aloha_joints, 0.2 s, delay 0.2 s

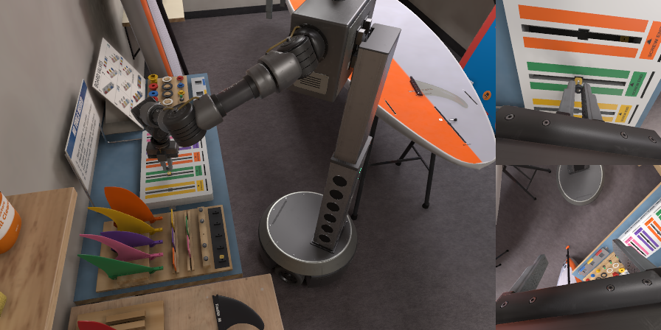R joints 139 18 -89 135 -63 43 -142, 302 -96 507, 0 0 -100, 0 100 0, 110. L joints 60 55 -80 80 -72 -13 -128, 484 469 71, -1 -1 -100, -86 -51 1, 13. Torso joints 924. Base. Camera -260 1163 1105, 33 -60 -73, -88 -47 -1
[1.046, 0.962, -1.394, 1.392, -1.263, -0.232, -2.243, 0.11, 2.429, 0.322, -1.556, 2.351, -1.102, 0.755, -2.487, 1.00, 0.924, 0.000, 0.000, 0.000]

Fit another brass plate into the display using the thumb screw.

[1.034, 0.955, -1.398, 1.376, -1.245, -0.234, -2.255, 0.00, 2.429, 0.322, -1.556, 2.351, -1.102, 0.755, -2.486, 1.00, 0.924, 0.000, 0.000, 0.000]
